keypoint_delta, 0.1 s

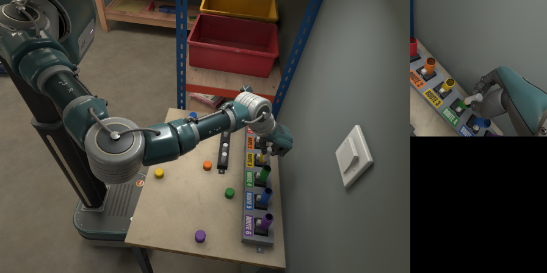R 239 597 478, -1 100 1, 99 0 16, 10, tips 15 32 124, 23 56 125, 6 57 125, -9 41 57, -21 41 52. Base. Camera 786, 5 75 66, 100 -7 0

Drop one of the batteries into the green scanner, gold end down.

R510505486510501501491501497t501513496i499493497m499494497r499501499l500501499 B500500500
